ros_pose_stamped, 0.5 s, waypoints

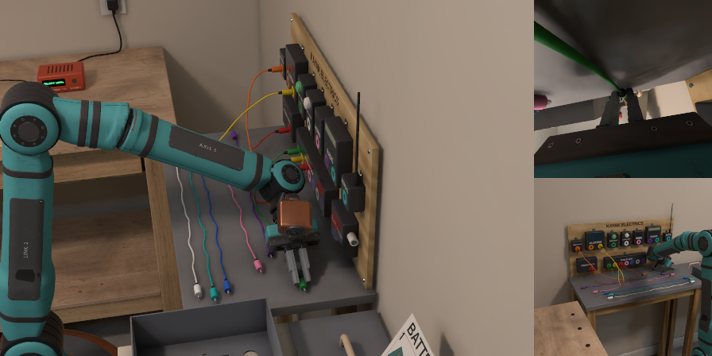R 695 -51 16, 19 -80 -57, 97 24 0, 14. Camera 698 -1391 1088, -4 85 -52, 100 3 -3
pose: {position: {x: 0.6949, y: -0.0505, z: 0.0157}, orientation: {x: 0.548, y: 0.697, z: -0.286, w: 0.363}}
gripper: {position: 0.0135}

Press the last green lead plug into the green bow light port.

pose: {position: {x: 0.6915, y: -0.0290, z: 0.0833}, orientation: {x: 0.520, y: 0.719, z: -0.272, w: 0.373}}
gripper: {position: 0.0001}
